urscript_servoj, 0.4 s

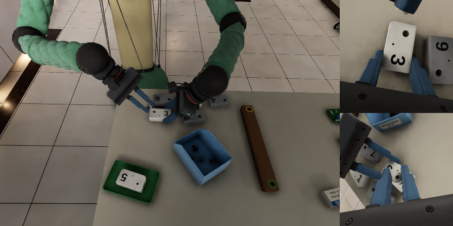R joints 47 22 -46 93 -119 63 17, 888 55 75, 35 67 -66, 58 -70 -41, 16. L joints 50 27 -43 79 -98 90 -65, 885 119 17, -11 -56 -82, -98 18 0, 41. Torso joints 694. Camera 1284 53 569, -59 11 -80, 13 99 4
servoj([0.8229, 0.3769, -0.8050, 1.6232, -2.0768, 1.1027, 0.2942]) # right
rq_move(217) # right
servoj([0.8739, 0.4787, -0.7514, 1.3825, -1.7133, 1.5667, -1.1337]) # left
rq_move(160) # left
set_torso([0.694])

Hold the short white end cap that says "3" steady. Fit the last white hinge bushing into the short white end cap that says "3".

servoj([0.7681, 0.4272, -0.8465, 1.6852, -2.0679, 0.8569, -0.1737]) # right
rq_move(255) # right
servoj([0.8745, 0.4780, -0.7517, 1.3809, -1.7131, 1.5669, -1.1343]) # left
rq_move(252) # left
